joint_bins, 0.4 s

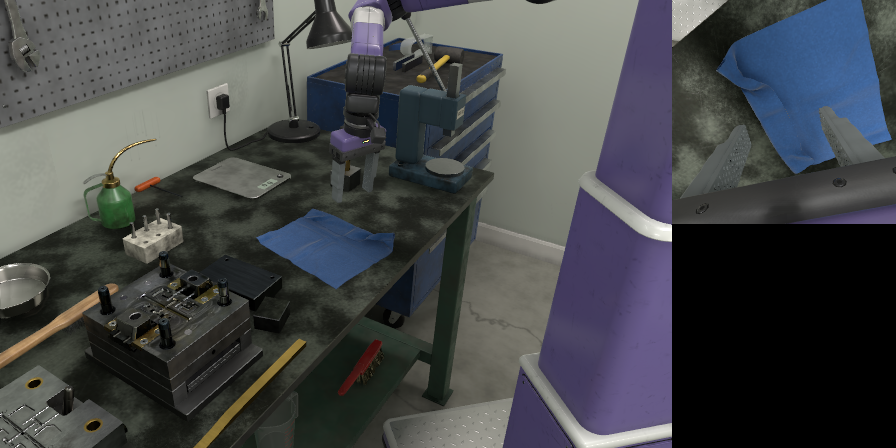R joints -36 79 -113 123 -117 83 -39, 313 381 139, 11 4 -99, -41 91 0, 72. Torso joints 607. Camera -808 672 734, 84 -19 -51, -22 -98 1

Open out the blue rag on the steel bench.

95 116 86 98 69 132 131 68 128
